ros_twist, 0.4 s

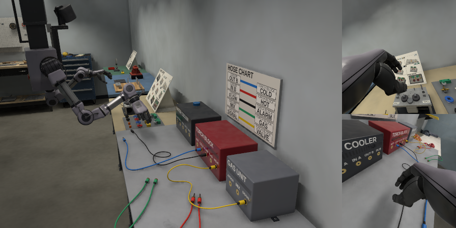R 523 -479 126, 31 4 -95, -2 -100 -5, 22, tips 15 28 124, 22 66 125, 5 65 125, -11 40 66, -27 37 59. L 492 260 259, 58 -35 -73, -81 -12 -58, 41, tips 15 -19 124, 23 -75 125, 5 -74 125, -13 -75 122, -34 -75 109. Base. Camera -102 -2032 726, 43 84 -32, 89 -46 -3

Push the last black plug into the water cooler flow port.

right_twist: {linear: {x: -0.023, y: 0.034, z: -0.006}, angular: {x: -0.07, y: 0.02, z: 0.69}}
right_gripper: {position: 0.022}
right_thumb: {thumb_x: 0.000, thumb_y: 0.000, thumb_z: 0.000}
right_index: {index_x: 0.000, index_y: 0.000, index_z: 0.000}
right_middle: {middle_x: 0.000, middle_y: 0.000, middle_z: 0.000}
right_ring: {ring_x: 0.000, ring_y: 0.000, ring_z: 0.000}
right_little: {little_x: 0.000, little_y: 0.000, little_z: 0.000}
left_twist: {linear: {x: 0.000, y: 0.000, z: 0.000}, angular: {x: 0.00, y: 0.00, z: 0.00}}
left_gripper: {position: 0.041}
left_thumb: {thumb_x: 0.000, thumb_y: 0.000, thumb_z: 0.000}
left_index: {index_x: 0.000, index_y: 0.000, index_z: 0.000}
left_middle: {middle_x: 0.000, middle_y: 0.000, middle_z: 0.000}
left_ring: {ring_x: 0.000, ring_y: 0.000, ring_z: 0.000}
left_little: {little_x: 0.000, little_y: 0.000, little_z: 0.000}
cmd_vel: {linear: {x: 0.000, y: 0.000}, angular: {z: 0.000}}
